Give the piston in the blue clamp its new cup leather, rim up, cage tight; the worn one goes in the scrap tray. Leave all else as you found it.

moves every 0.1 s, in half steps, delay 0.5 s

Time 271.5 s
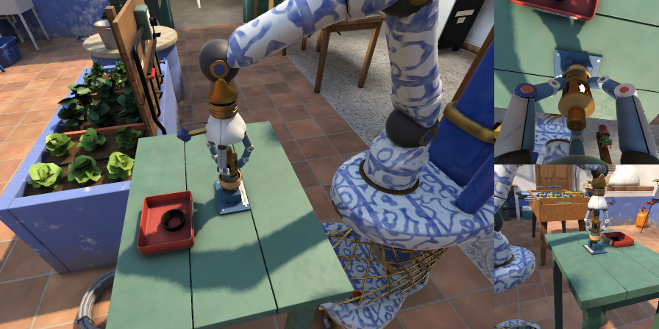C542 R487607369500600500534500594037t500473646i523513646m477514646e563517375

R502498501500558500500t500518492i478489489m521485488
R502498501501546498500e500506472
R502498501501530498500e501508464
R500498500500510500500t500520492i478488489m523486487
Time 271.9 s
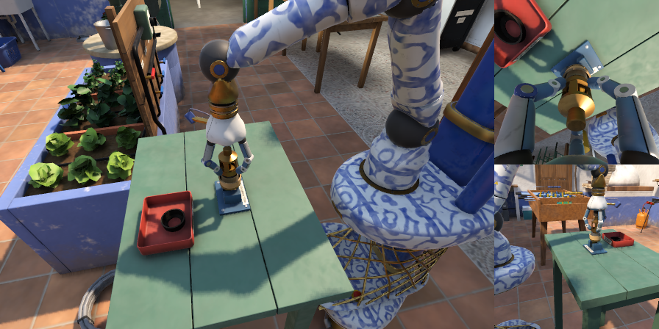C542 R487607369500600500590500543037t500473646i523513646m477514646e564517373

hold
hold
Rt500512495i486492494m515491493
R500496500t500502499i497499499m503498499
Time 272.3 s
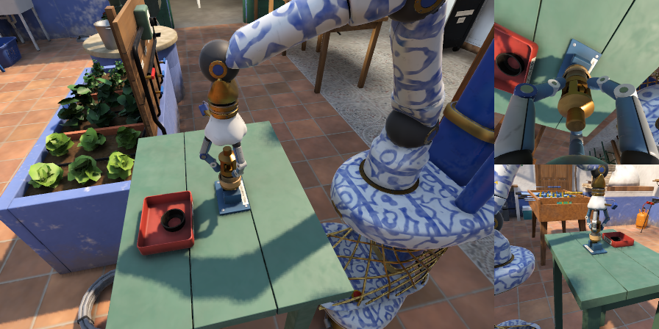C542 R487607369500600500600500509037t500473646i523513646m476513646e564518368

Rt500499500i501500500m499500500
R500498500500494500500t500499500i501501500m499500500
R500500500500466500500t500498500i501501500m499501500
R500500500500434500500t500498500i502501500m498501500
R502500501500406500500t500495500i505502500m496503500
R502500501500390500500t500495500i506502500m496503500
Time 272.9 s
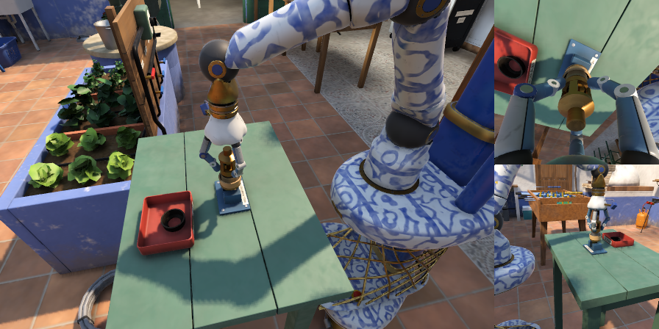C542 R487606369500600500600500509040t500472647i524514646m475514646e564518368

R500500500500382500500t500497500i504501500m498502500
R500500500500382500500
R500500500500382500500
R500498500499382502500
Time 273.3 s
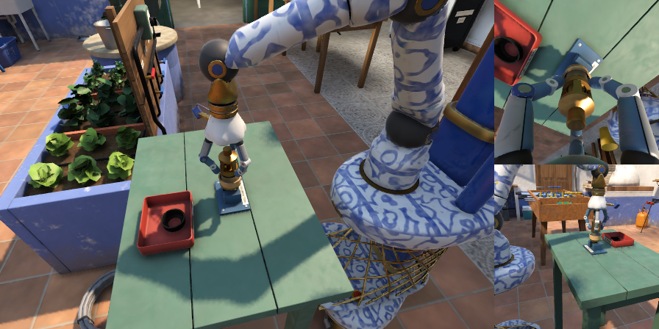C542 R487607369500600500586500551046t500469647i526516646m472515647e564518370

R500498500499382502500
R500500500500384500500
R500500500502382501500
R500500500500382500500
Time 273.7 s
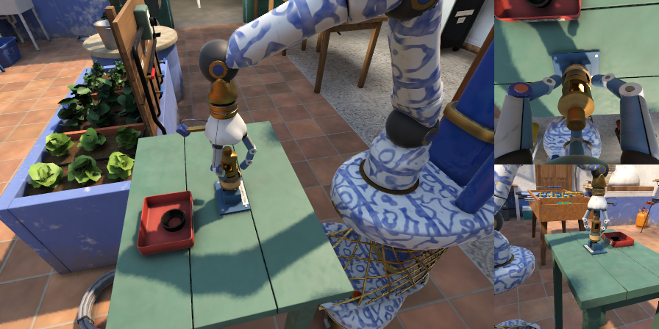C542 R487607369500600500527500596053t500466647i530517646m470517647e563517373

R502500501500384500500
R500500500500384500500
R500500500500384500500
R498500499500384500500
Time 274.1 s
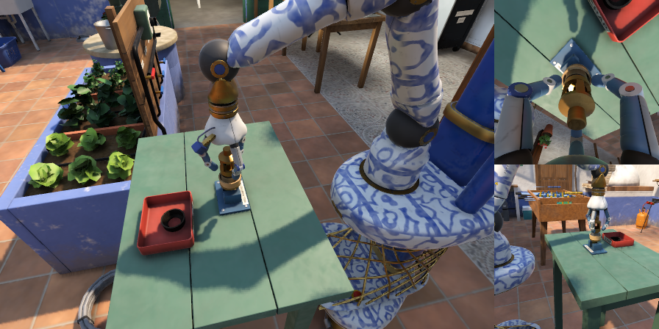C542 R487607369500600500433500574053t500466647i530517646m470517647e563517377

R500500500500382500500
R500498500500382500500
R500498500500382500500
R500500500500382500500
